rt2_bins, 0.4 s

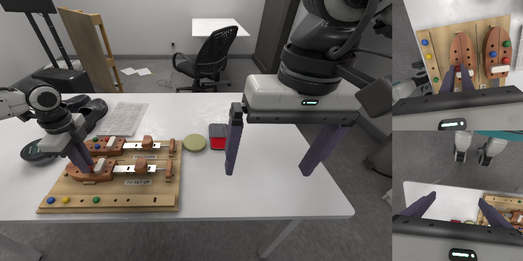R 351 -126 276, 0 0 -100, 0 100 0, 128. L 495 355 79, 0 0 -100, 100 2 0, 17. Base. Camera 154 1 534, 75 1 -66, 1 -100 0

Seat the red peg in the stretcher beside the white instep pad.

0 128 128 128 128 128 128 0 128 128 121 128 128 128 255 128 128 128
